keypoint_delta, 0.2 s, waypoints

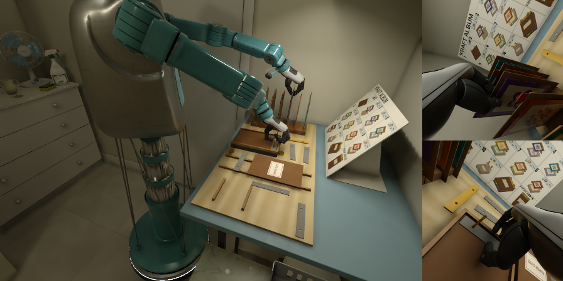R 286 504 802, 0 100 2, 91 1 -42, 13, tips 18 27 107, 18 66 108, 6 43 73. L 396 338 996, 19 91 38, -91 2 41, 0, tips 15 -41 123, 21 -53 125, 4 -54 125. Base. Camera 540, 0 52 85, 100 1 0

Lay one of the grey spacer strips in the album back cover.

R500470500495500501503500497t500501500i500500500m500500500 L500500500496500502504500498t505463478i498525486m501511494 B499500500
